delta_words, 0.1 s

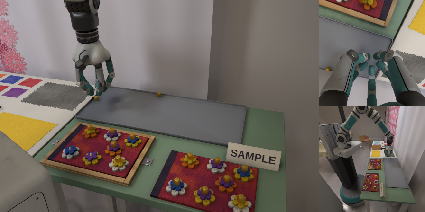R -200 411 765, 0 100 -1, -55 1 83, 23, tips 0 -19 146, 19 -6 147, 11 16 146, -12 16 147, -18 -6 147. Base. Camera 491, -2 53 85, 100 3 0

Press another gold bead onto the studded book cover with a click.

R left 16 down 14 away 44 tipaway 0 close 1t500500500i500500500m499499500r500500500l500499500 B500500500
